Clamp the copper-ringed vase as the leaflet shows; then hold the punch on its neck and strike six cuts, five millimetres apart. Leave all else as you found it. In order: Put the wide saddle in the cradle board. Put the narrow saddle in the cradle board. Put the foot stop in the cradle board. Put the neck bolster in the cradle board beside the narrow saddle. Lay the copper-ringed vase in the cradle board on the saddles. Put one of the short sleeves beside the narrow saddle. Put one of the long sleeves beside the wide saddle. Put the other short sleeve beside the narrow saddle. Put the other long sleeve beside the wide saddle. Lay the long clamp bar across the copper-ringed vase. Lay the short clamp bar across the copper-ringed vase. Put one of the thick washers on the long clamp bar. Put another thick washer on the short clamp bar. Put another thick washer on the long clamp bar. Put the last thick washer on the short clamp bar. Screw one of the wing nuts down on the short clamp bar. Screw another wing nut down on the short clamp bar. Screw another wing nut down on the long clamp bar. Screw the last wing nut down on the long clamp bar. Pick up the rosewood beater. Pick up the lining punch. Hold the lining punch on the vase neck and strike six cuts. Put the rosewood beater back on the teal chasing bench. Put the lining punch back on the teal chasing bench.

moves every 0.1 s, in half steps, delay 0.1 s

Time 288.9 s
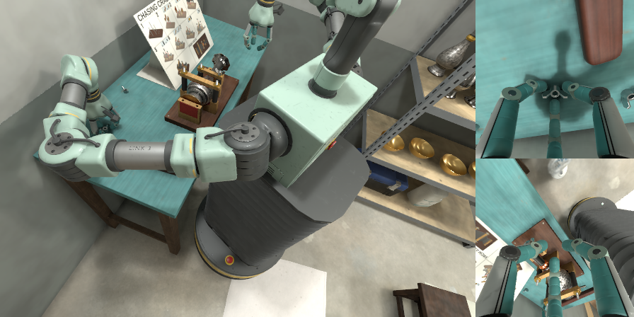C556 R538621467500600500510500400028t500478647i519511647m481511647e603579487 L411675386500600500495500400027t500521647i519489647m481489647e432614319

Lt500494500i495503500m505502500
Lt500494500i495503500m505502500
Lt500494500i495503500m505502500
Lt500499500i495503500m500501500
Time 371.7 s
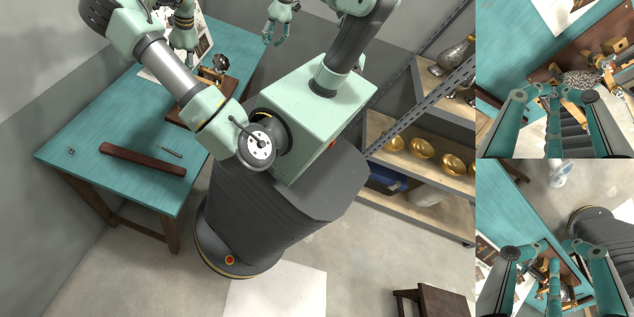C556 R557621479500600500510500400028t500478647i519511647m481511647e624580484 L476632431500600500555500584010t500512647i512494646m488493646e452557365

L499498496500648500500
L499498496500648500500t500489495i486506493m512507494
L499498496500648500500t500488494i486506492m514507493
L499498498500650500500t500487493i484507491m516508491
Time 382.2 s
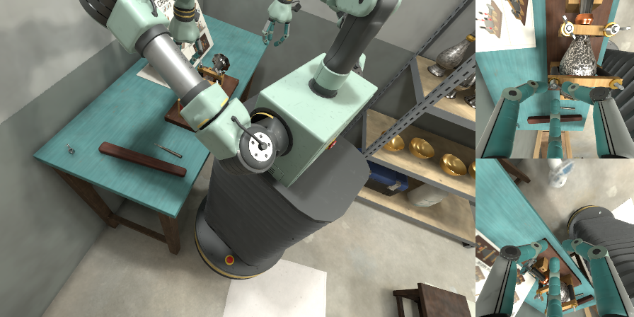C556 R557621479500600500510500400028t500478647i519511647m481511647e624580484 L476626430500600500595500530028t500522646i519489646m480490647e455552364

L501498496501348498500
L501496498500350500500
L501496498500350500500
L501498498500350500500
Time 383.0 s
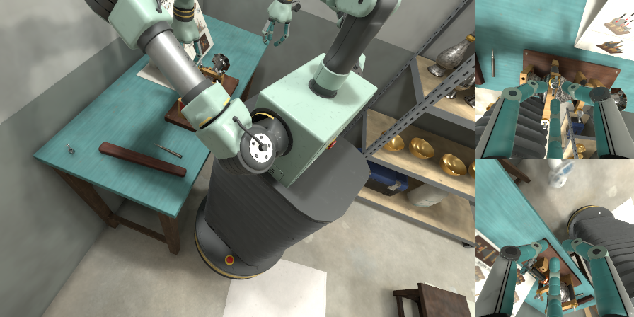C556 R557621479500600500510500400028t500478647i519511647m481511647e624580484 L476626430500600500453500588028t500522646i519489646m480490647e457549364

L501498496500350500500
L501496496500350500500e513488506
L499496496500350500500
L499498498500350500500
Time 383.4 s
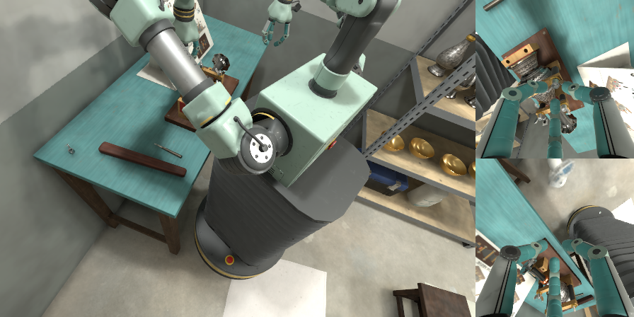C556 R557621479500600500510500400028t500478647i519511647m481511647e624580484 L476626430500600500402500520028t500522646i519489646m480490647e458548364

L499498498500348500500
L501498498500348500500
L501498496500356500500
L501498496500398500500
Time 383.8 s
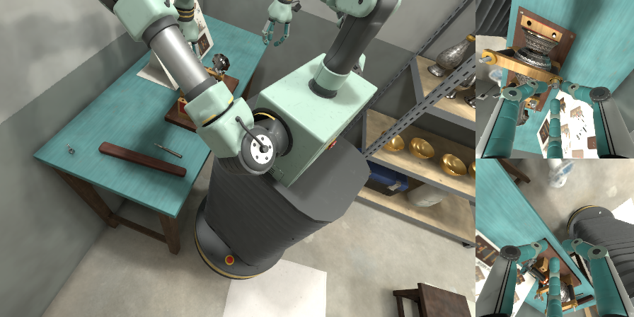C556 R557621479500600500510500400028t500478647i519511647m481511647e624580484 L476626430500600500422500438028t500522646i519489646m480490647e460545365

L501498496500446500500
hold
hold
hold
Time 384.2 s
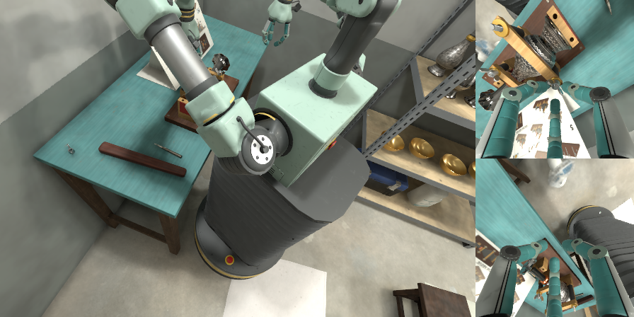C556 R557621479500600500510500400028t500478647i519511647m481511647e624580484 L476626430500600500447500415028t500522646i519489646m480490647e461544365

L499508498500474500500
L497520497500454500500
L497532497500454500500
L499534496t500497500i497502500m505502499
L501526496t500496500i496502500
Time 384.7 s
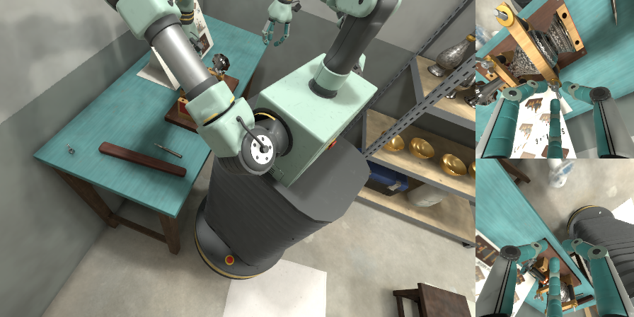C556 R557621479500600500510500400028t500478647i519511647m481511647e624580484 L475629430500600500464500407028t500522646i519489646m480490647e461545366

Lt500496500i496502500m505502499
Lt500496500i496502500m504502500
L501498496502506501500t500496500i496503500m499500500
L499496496502522501500t500496500i496503500
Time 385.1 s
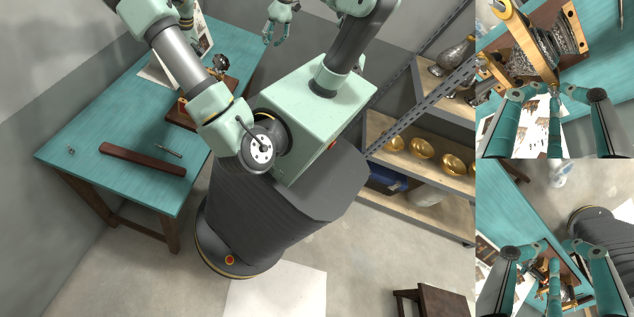C556 R557621479500600500510500400028t500478647i519511647m481511647e624580484 L475633430500600500468500405019t500517646i515491647m485491646e461547366

L499496496500546500500t500500501i496503500
L499498498500582500500t500501500i495504499
L499498498500612500500i494505499
L499500498500630500500i494506499
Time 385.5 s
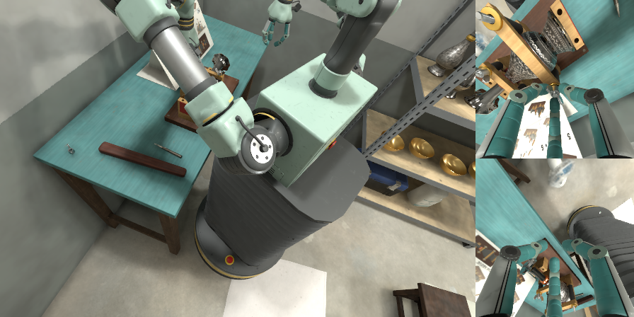C556 R557621479500600500510500400028t500478647i519511647m481511647e624580484 L476633430500600500448500415018t500516647i512490648m484491646e460547366

L497500495500638500500i494507499
L497500495500640500500i494508498
L497498495500640500500t500496498i494508495m504502498e493510502
L497500497502640501500t500491496i488512491m510506495
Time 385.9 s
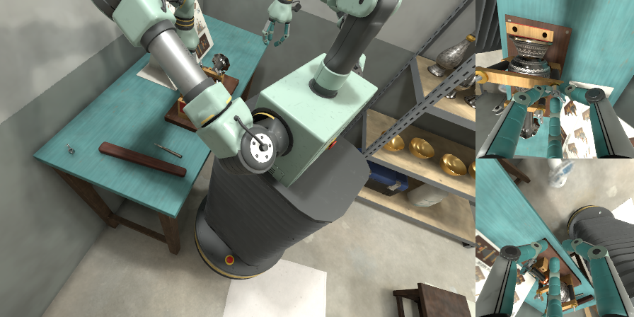C556 R557621479500600500510500400028t500478647i519511647m481511647e624580484 L476633430500600500403500476017t500517647i508490649m484491646e458550366

L496500499502640501500t500486493i483516486m516509491
L496498499502642501500i483516486
L498498499501642502500t500487494i484517487m511506494
L498498499502642501500i485517488
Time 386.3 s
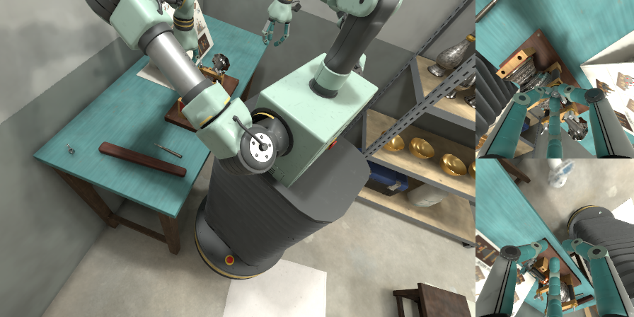C556 R557621479500600500510500400028t500478647i519511647m481511647e624580484 L476633430501600500415501553010t500514646i506490647m489494644e456551366

L500498500502640501500i486518488
L500498500500640500500
L500498500500640500500
L500498500500642500500
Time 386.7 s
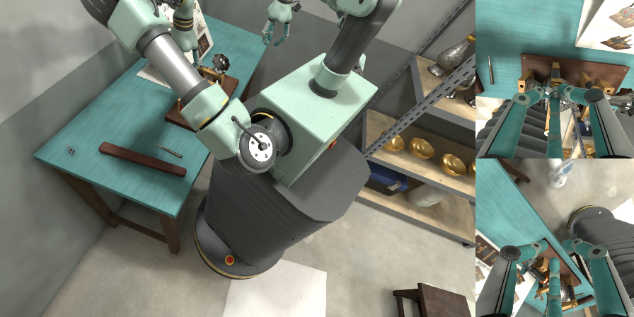C556 R557621479500600500510500400028t500478647i519511647m481511647e624580484 L475633430500600500481500598010t500514646i505489647m489494644e455553365

L502498501500642500500
L502498501502642501500
L502498499500640500500
L502498499501640498500i487519488m512506493e499504502
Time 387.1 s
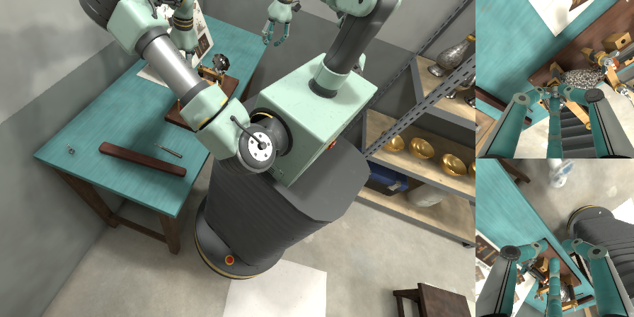C556 R557621479500600500510500400028t500478647i519511647m481511647e624580484 L475633430500600500558500581010t500514646i506489647m489494644e454554366

L502498499500640500500
L503498497500642500500
L503498497500642500500
L503498497500640500500
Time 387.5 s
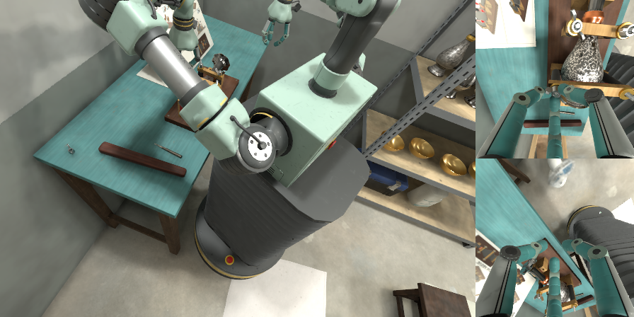C556 R557621479500600500510500400028t500478647i519511647m481511647e624580484 L475633430499600500599500514010t500515646i506490647m489494644e454554365

L503498497498640499500
L504498495500640500500t500487493i488521488
L504498495498634499500
L502498494500596500500
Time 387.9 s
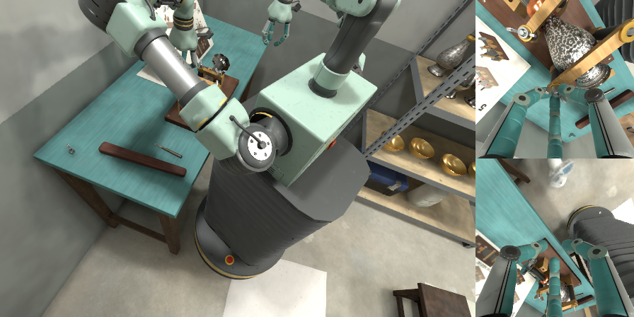C556 R557621479500600500510500400028t500478647i519511647m481511647e624580484 L475633431500600500578500437010t500515646i505489647m489494644e454555365

Li490522488
L502498494500518500500i492524489
hold
Li494525490m512504494
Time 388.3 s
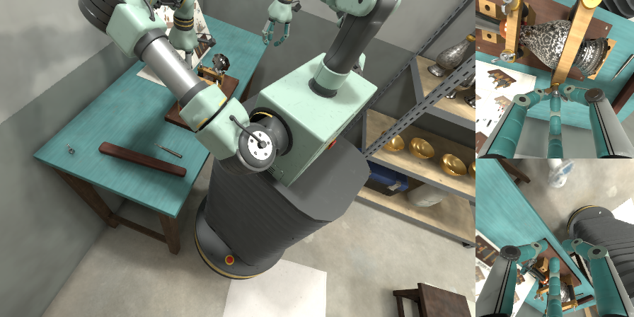C556 R557621480500600500510500400028t500478647i519511647m481511647e624580484 L475633431500600501545501411011t500515646i503488646m489495644e453556365

hold
L502498492500494500500t500489495i493518492m509502496
L502498492500472500500t500496499i498505498m503501499
L502498492500450500500t500501500i501500500m499500500
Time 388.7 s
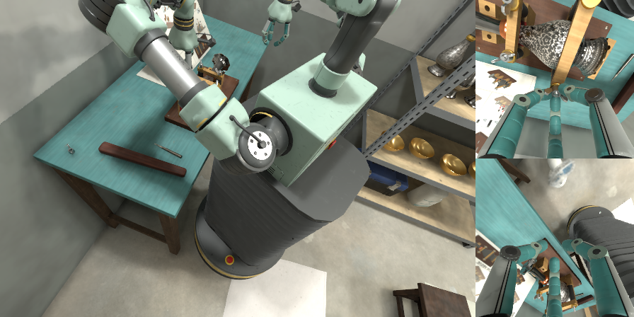C556 R557621479500600500510500400028t500478647i519511647m481511647e624580484 L475633431500600501546501411011t500515646i503488646m489495644e453556365

L500498494498452499500t500502500i502499500m498499500
Lt500504500i502499500m497499500
Lt500505500i503499499m497499499
Li512497499m494497501
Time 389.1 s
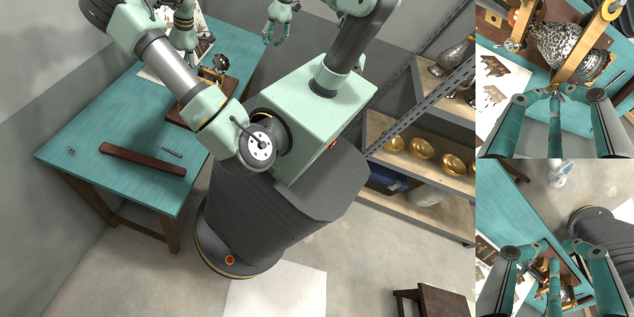C556 R557621479500600500510500400028t500478647i519511647m481511647e624580484 L475633430500600500565500424017t500518646i506486647m486493644e454556365

Lt500503500i514497499m495497502
Li511502500m497498502
Li505504501
Lm500499501
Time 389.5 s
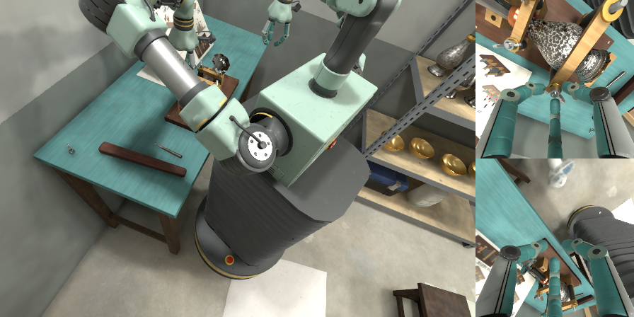C556 R557621479500600500510500400028t500478647i519511647m481511647e624580484 L475633430500600499565500424028t500522646i518485646m482490646e454556366

Li500504501m500499501
Li500504500
hold
Li499504499
hold
L501494496
L502474494502498501500
L498458493502492501500t500502501i500503499m498499500
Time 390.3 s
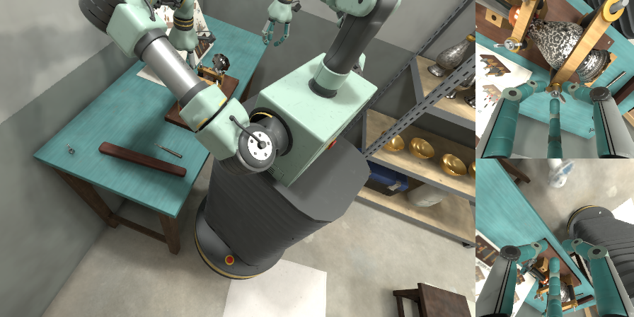C556 R557621479500600500510500400028t500478647i519511647m481511647e624580484 L475633430500600499566500425029t500522646i520488647m481489647e454556366

L484458481502468499500i500503498
L469476469501440498500t500502500i498504497
L455500459500416500500e479498463
L450514455500404500500i500499500e477504463
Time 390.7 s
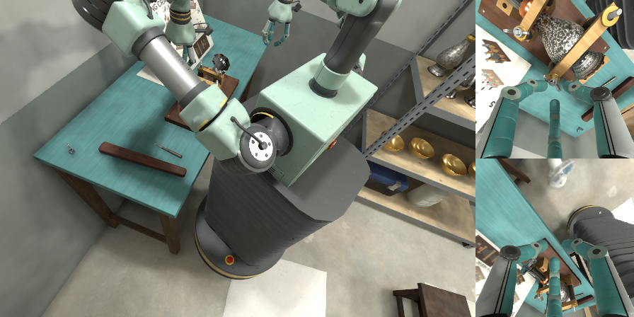C556 R557621479500600500510500400028t500478647i519511647m481511647e624580484 L472628428500600500580500440031t500524647i521490646m480488647e453553362

L448520455500400500500i500498501e476506460
L448522455500400500500
L448520455500400500500
L450520455500400500500i500499500
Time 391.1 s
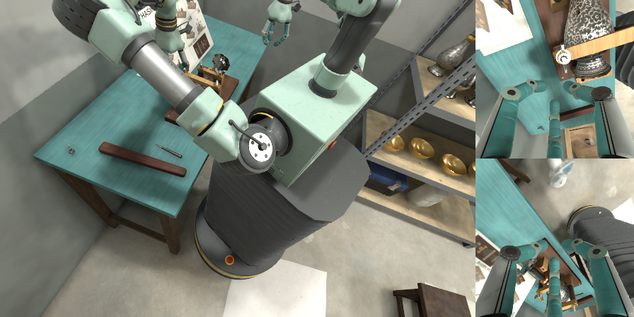C556 R557621479500600500510500400028t500478647i519511647m481511647e624580484 L463631420500600500600500494032t500524646i521489646m479488647e449553355

L449520453500400500500
L449522453500400500500
L449522453500400500500
L448522455500400500500
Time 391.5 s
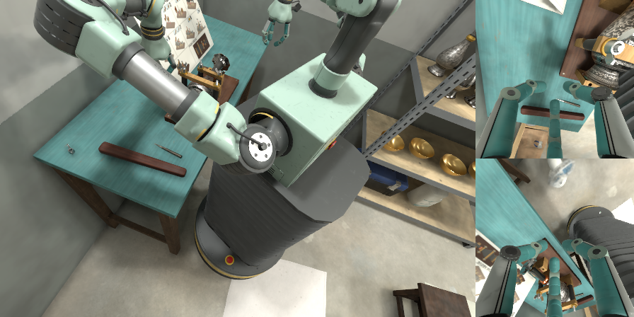C556 R557621479500600500510500400028t500478647i519511647m481511647e624580484 L455635413500600500587500550032t500524646i520488646m479488647e444556347

L448520455500400500500
L448520455500398500500
L449520453500398500500e485514463
L451520453500400500500
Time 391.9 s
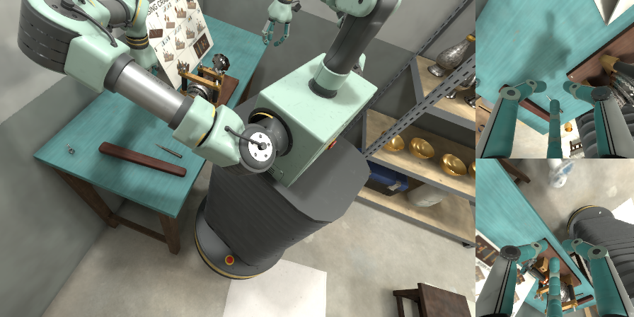C556 R557621479500600500510500400028t500478647i519511647m481511647e624580484 L446639406500600500544500590032t500524646i521488646m479488647e441559339

L451520453500400500500
L450520455499400502500
L448522455499400502500e481534462
L448520455500400500500e480540459
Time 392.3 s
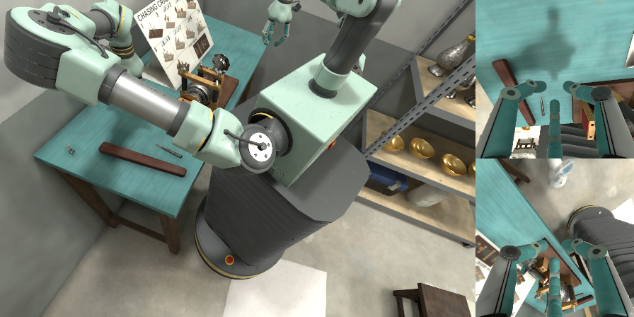C556 R557621479500600500510500400028t500478647i519511647m481511647e625581484 L437643399500600500487500599032t500524646i521488646m479488647e438561332

L448520455500400500500
L448520455500400500500
L450520455500400500500
L451522453500398500500
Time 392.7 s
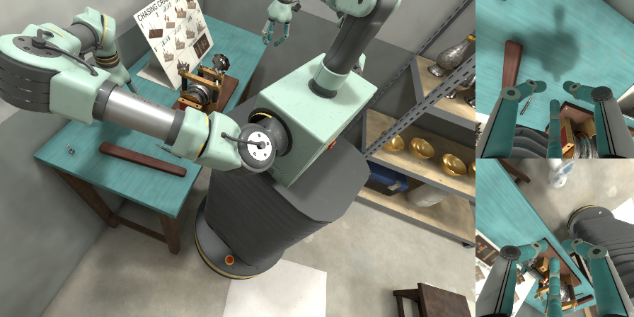C556 R557621479500600500510500400028t500478647i519511647m481511647e624580484 L428647391500600500435500576032t500524646i521488646m479488647e435567325

L451522453500398500500
L448520455499400502500
L448520455499400502500
L450520455500400500500e493532473
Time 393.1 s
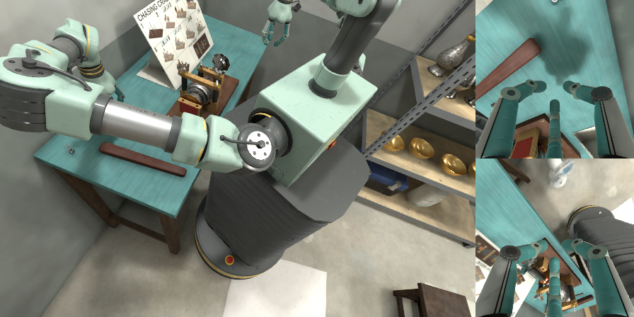C556 R557621479500600500510500400028t500478647i519511647m481511647e624580484 L419651384500600500404500526032t500524646i521488646m479488647e434571318

L450522455500400500500e493536471
L450520455500400500500e494534476
L450520455500400500500e495530480
L450520455500400500500
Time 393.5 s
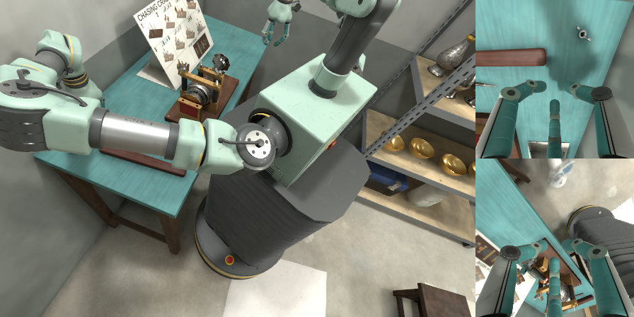C556 R557621479500600500510500400028t500478647i519511647m481511647e624581484 L411655377500600500405500468032t500524646i521488646m479488647e433576312

L450520455500400500500
L450520455500400500500
L450520455500400500500
L450520455499400502500
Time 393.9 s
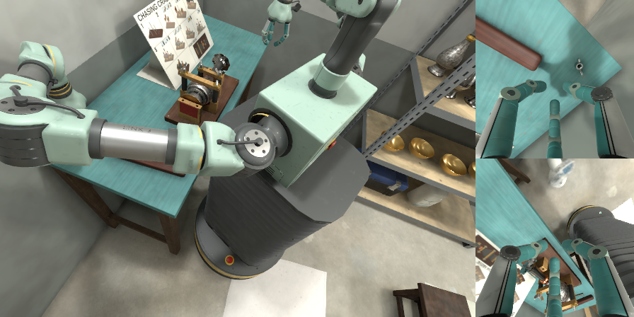C556 R557621479500600500510500400028t500478647i519511647m481511647e624581484 L402658369501600500439501421032t500524646i521488646m479488647e432581308

L451520458499404502500
L455518461499410502500
L463514467500424500500
R502498499 L472510474500440500500
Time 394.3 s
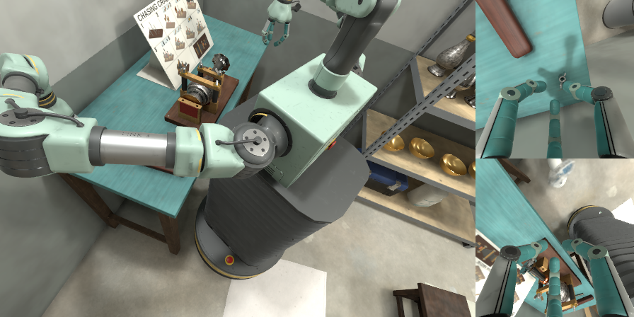C556 R557621479500600500510500400028t500478647i519511647m481511647e624581484 L394662363500600500489500401032t500524646i521488646m479488647e432585306

L484504483500464500500
hold
hold
hold
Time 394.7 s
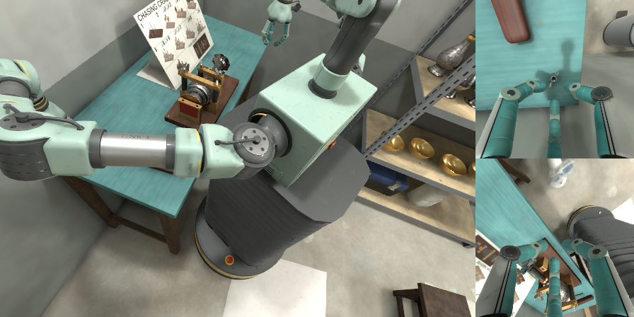C556 R557621479500600500510500400028t500478647i519511647m481511647e624581484 L390663360500600500511500401032t500524646i521488646m479488647e432586305

hold
L502498499
L504498499
hold
hold
L504496501
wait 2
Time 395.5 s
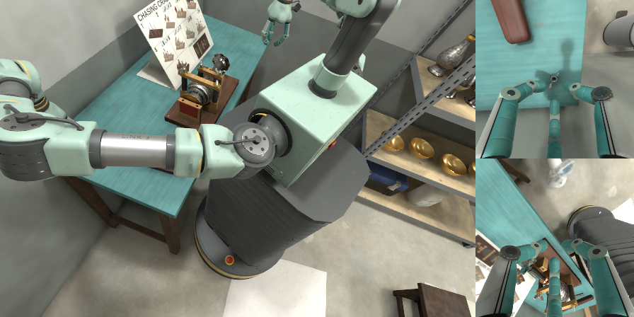C556 R557621479500600500510500400028t500478647i519511647m481511647e624581484 L391663360500600500511500401032t500524646i521488646m479488647e432586305

hold
L507516498
L509534498
L509550496
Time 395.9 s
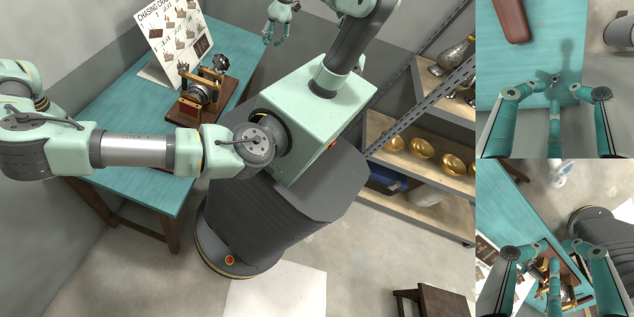C556 R557621479500600500510500400028t500478647i519511647m481511647e624581484 L391665360500600500510500401032t500524646i521488646m479488647e432587305

L507552498
L504544499
L502532499
L502518499
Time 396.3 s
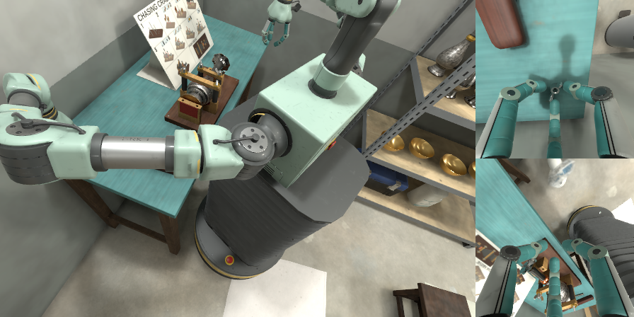C556 R557621479500600500510500400028t500478647i519511647m481511647e624581484 L392673360500600500510500401032t500524646i521488646m479488647e432591306

hold
L502500499
hold
Lt500496500i497502500m504502500
Li496502500m505503500
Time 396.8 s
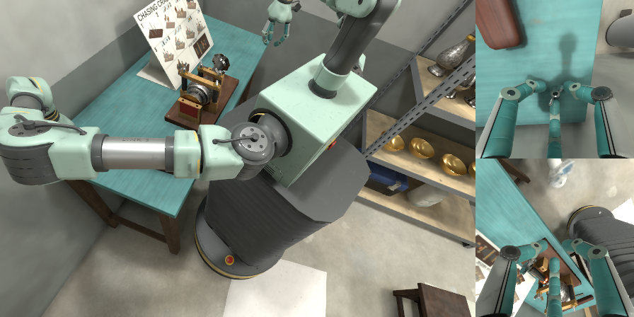C556 R557621479500600500510500400028t500478647i519511647m481511647e624581484 L392675360500600500510500401032t500524646i521488646m479488647e432592306

Lt500496500i496502500
Lt500495500i496502500m505503500
Li496503500m505503500
Lt500495500i496503500m505503500
